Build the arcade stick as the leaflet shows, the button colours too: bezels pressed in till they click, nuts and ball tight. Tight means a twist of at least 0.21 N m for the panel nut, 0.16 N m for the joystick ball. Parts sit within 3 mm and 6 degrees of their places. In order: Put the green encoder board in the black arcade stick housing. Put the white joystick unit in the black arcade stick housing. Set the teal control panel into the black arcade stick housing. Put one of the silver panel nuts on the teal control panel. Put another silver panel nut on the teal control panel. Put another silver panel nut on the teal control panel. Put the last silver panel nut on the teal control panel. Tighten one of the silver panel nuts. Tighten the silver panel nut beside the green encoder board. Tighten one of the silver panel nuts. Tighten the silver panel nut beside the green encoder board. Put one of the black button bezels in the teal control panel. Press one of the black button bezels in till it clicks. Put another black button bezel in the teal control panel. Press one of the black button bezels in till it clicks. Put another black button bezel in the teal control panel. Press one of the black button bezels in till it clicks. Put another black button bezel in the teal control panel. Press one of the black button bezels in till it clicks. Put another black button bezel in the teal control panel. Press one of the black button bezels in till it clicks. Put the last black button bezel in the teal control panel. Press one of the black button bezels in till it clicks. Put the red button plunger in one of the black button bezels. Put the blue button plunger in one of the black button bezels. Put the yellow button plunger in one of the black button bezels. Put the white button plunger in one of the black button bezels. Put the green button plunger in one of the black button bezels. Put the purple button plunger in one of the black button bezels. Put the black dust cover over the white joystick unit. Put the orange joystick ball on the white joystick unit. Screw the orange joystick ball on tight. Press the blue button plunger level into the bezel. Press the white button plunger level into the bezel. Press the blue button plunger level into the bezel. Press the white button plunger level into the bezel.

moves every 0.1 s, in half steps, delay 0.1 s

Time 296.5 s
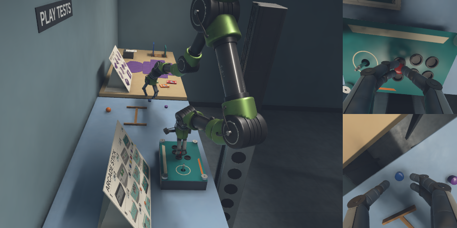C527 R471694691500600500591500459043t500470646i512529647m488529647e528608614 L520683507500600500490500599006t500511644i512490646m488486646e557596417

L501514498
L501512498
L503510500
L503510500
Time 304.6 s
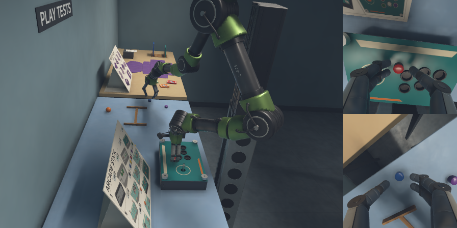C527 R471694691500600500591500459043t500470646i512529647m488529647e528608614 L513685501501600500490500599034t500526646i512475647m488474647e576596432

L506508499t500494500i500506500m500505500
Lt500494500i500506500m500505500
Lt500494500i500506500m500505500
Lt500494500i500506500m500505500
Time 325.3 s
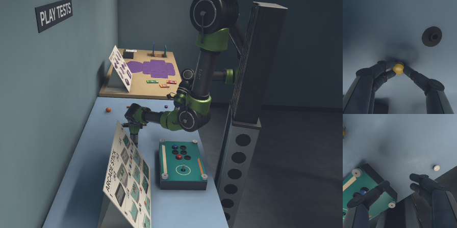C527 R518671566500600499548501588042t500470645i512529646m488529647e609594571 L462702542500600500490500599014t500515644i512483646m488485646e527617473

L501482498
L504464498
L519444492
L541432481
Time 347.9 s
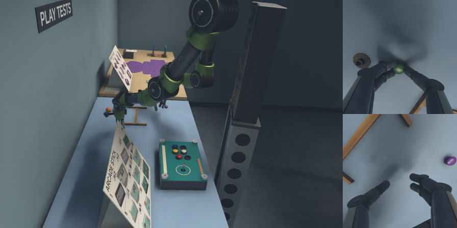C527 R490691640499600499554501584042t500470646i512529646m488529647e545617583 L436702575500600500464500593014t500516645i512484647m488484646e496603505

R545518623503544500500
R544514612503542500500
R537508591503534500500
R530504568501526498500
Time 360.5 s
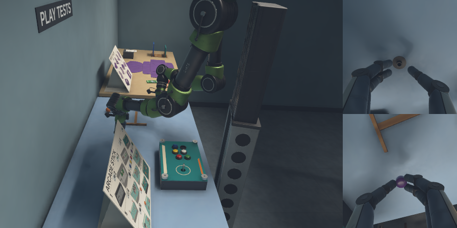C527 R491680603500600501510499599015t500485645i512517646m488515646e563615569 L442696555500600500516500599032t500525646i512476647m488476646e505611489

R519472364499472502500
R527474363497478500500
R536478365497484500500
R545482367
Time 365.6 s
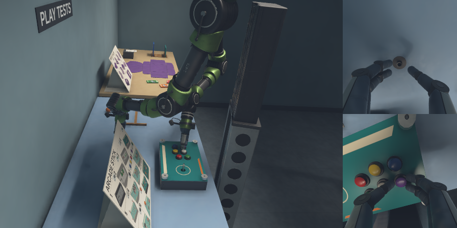C527 R525687527500600500516500599023t500480645i512521646m488520646e569606616 L442696554500600500516500599032t500525646i512476647m488476646e505611489

Rt500498500i500499500
Rt500498500
Ri500501500
Rt500498500
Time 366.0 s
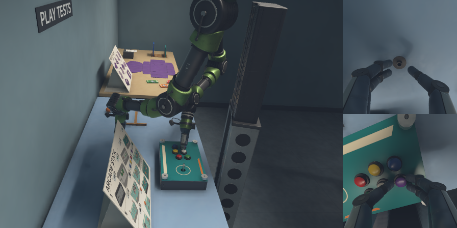C527 R525687527500600500516500599024t500479645i512520646m488521646e569606616 L442696555500600500516500599032t500525646i512476647m488476646e505611489

Rt500497500
R502498497t500495500i500503500m500503500 Lt500496500i500502500m500502500
R501488498t500484501i500511501m500511501 L503510500t500494500i500505500m500505500
R501472498t500478501i500514501m500514501 L503526500
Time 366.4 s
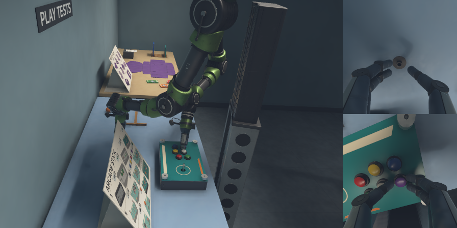C527 R526686528500600500516500599029t500478644i512524646m488524646e569606617 L442696555500600500516500599028t500523646i512478647m488477646e505611489

R502458497t500476500i500512500 L504534498t500495500i500505500m500505500
R502448494t500478500m500507500 L504534498500498500500t500498499i500501500m500501500
R502452494t500482500 L504524495t500494498i500504499m500504499
R501458496t500496501 Lt500498500i500501500m500501500
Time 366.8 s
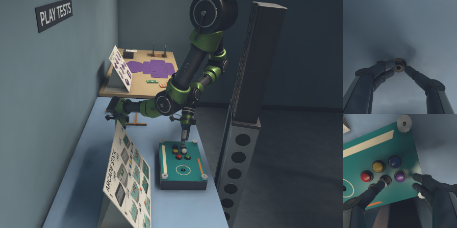C527 R526679527500600500516500599064t500454645i512535646m488535647e570605618 L443701555500600500516500599019t500518645i512482646m488481646e503611490

R501472498t500507501 Lt500494499i500504499m500504499
Rt500511501 Lt500491497i500507498m500507498
Lt500502500i500501500m500501500
Lt500505501i500499501m500499501
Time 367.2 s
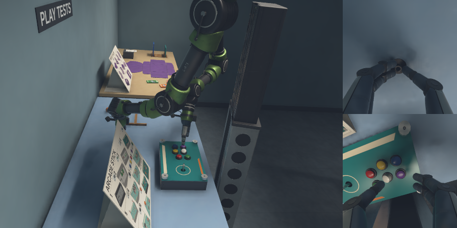C527 R526676527500600500516500599057t500461646i512536646m488535647e570605619 L443702554500600500515500599007t500511643i512487645m488486645e503610490

Lt500508502
Lt500503501i500498501
Lt500496500i500504500m500504500
Lt500496500
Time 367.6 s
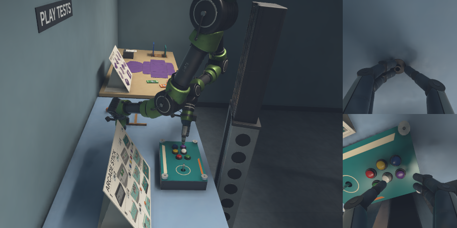C527 R526676527500600500516500599056t500463646i512536646m488535647e570605618 L443702555500600500515500599015t500517645i512485646m488485646e503610490

Lt500496500i500505500m500505500
Lt500496500i500505500m500504500
Lt500501500m500504500
Lt500499500i500501500m500501500
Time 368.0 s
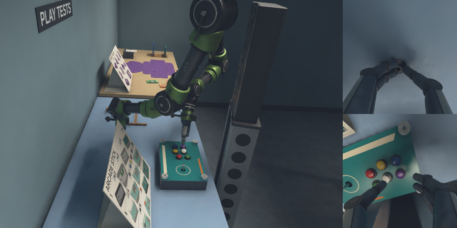C527 R526676527500600500516500599056t500463646i512536646m488535647e570605618 L443702555500600500515500599007t500513645i512489647m488489647e503610490

Lt500497499i500502499m500502499
Lt500493497i500503498m500503498
Lt500492497i500505498m500504498
Lt500492497i500506498m500506498
hold
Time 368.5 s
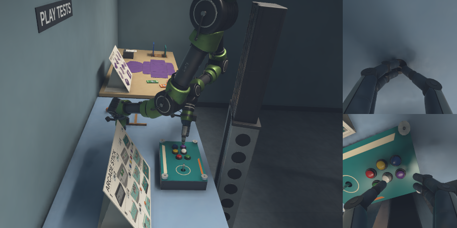C527 R525676527500600500516500599056t500463646i512536646m488535647e570605618 L443702554500600500515500599004t500511644i512490646m488490646e503610490

hold
hold
R494498513500498500500 L500484500
R485496532500496500500 L505468497
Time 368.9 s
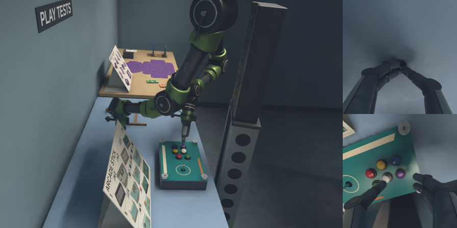C527 R525676527500600500516500599056t500463646i512536646m488535647e571605618 L443702555500600500515500599004t500511644i512491646m488490646e503611490

R474494556500494500500 L528460481
R465492572500492500500 L556460462
R462492583502492501500 L585462442
R462492580502492501500 L600458432
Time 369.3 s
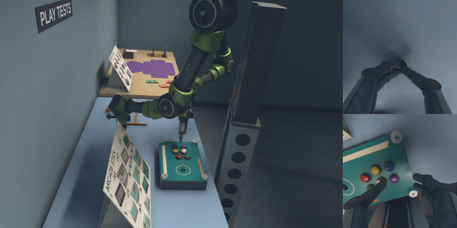C527 R522675535500600500513500599056t500463646i512536646m488535647e580603616 L446697553500600500515500599004t500511644i512491646m488490646e509613486

R468492566502492501500 L610456424
R474494548500492500500 L611456422
R483496530 L611456422
R492498514500496500500 L611456425
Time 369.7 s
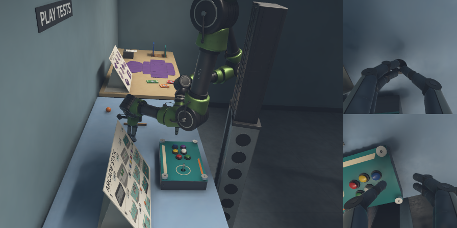C527 R516674547500600500508500600056t500463646i512536646m488536647e595602599 L465689540499600500515500599004t500511644i512491646m488490646e532617469

L611456425
L611456425
L612456423
L612456423
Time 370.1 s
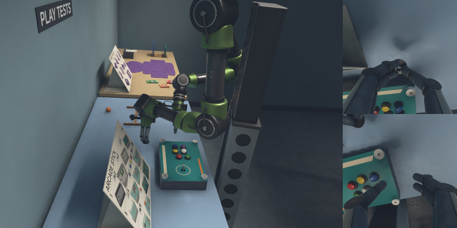C527 R515674549500600500507500600056t500463646i512536646m488536647e595602598 L482682527499600500515500599004t500511644i512491646m488490646e549614455

L611456425
R500500500 L608456425
L603458429
L594462434
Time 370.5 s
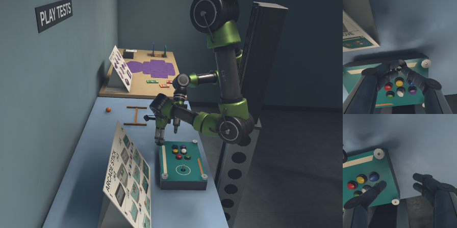C527 R515674548500600500507500600056t500463646i512536646m488536647e595602598 L500675515499600500515500599004t500511644i512491646m488490646e565606441

L575468447
L557476461
L538484474
L527490483
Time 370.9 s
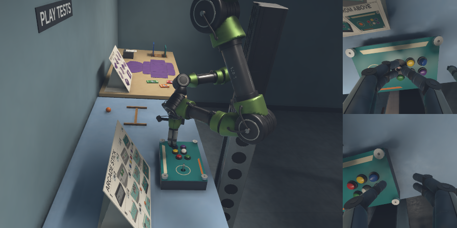C527 R515674549500600500507500600056t500463646i512536646m488536647e595602598 L513669507500600500515500599003t500511644i512491646m488490646e572598431

L515494491
hold
hold
hold
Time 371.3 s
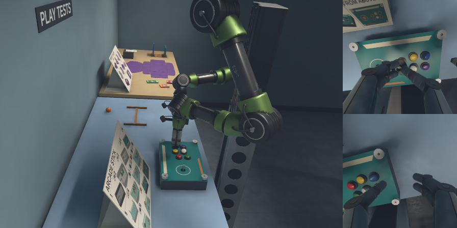C527 R515674549500600500507500600056t500463646i512536646m488536647e595602598 L515668505500600500515500599003t500511644i512491646m488490646e573596429

hold
R500500500
R499500502 Lt500495498i500506497m500507497
L497500500
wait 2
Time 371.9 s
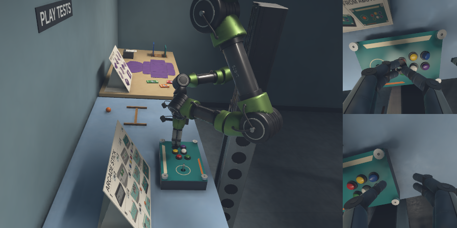C527 R515674549500600500507500600056t500463646i512536646m488536647e595602597 L515668505500600500515500599003t500512645i512491646m488491646e573596429

hold
L500500500 B500500501
B500500508
B500500521
B500501538
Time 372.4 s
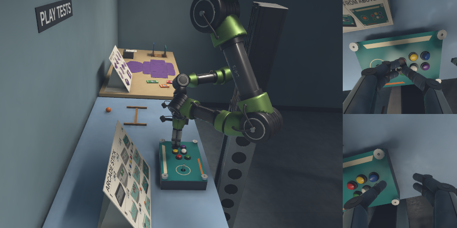C527 R515674548500600500506500600056t500463646i512536646m488536647e593602598 L515668504500600500514500599003t500512645i512491646m488491646e575596429

B500501552
B500501563
B500500571
B500501576
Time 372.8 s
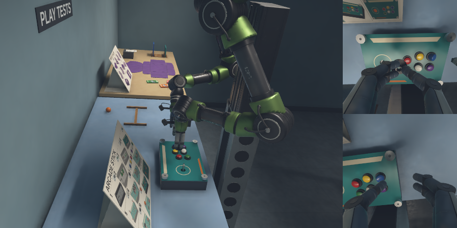C527 R512674542500600500493500600056t500463646i512536646m488536647e584602601 L518669499500600500501500600003t500512645i512491646m488491646e586596432

B500501576
B500501571
B500501564
B501501553
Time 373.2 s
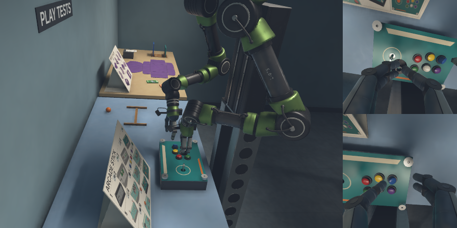C527 R508674530500600500470500595056t500463646i512536646m488536647e563602605 L524669489500600500478500598003t500512645i512491646m488491646e608596441

B501500540
B500500524
hold
hold
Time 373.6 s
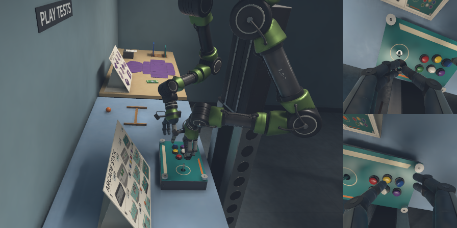C527 R507674524500600500460500592056t500463646i512536646m488536647e556602604 L527669486500600500468500595003t500512645i512492646m488491646e614596445

hold
hold
hold
hold
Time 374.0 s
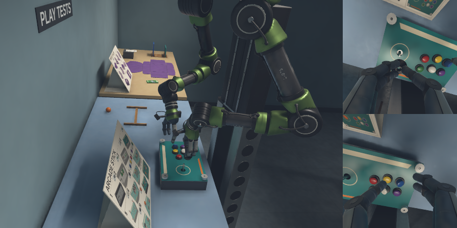C527 R507674525500600500461500592056t500463646i512536646m488536647e556602604 L527669486500600500468500595003t500512645i512492646m488491646e614596445

Lt500494498i500504499m500506498
hold
hold
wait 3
L488520496
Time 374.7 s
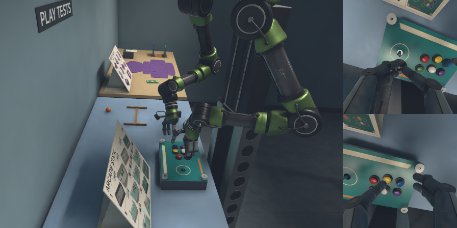C527 R507674525500600500461500592056t500463646i512536646m488536647e556602604 L527669486500600500468500595004t500512645i512491646m488491646e614596445

L478538493
L477548494
L484542498
L493532499
